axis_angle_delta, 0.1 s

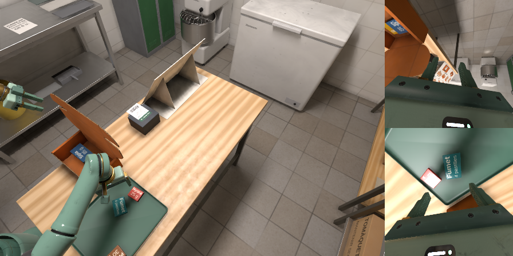R 650 -297 98, 0 1 -100, -95 31 0, 94. L 625 228 206, 58 -23 -78, 36 93 0, 50. Base. Camera 657 -716 911, 42 41 -81, 71 -71 0

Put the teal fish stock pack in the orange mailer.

right position: -0.2 -0.4 -0.4; rotation: 0.00 0.01 -1.00 9.5
left position: 0.0 0.0 0.0
base: 0.0 0.0 0.0
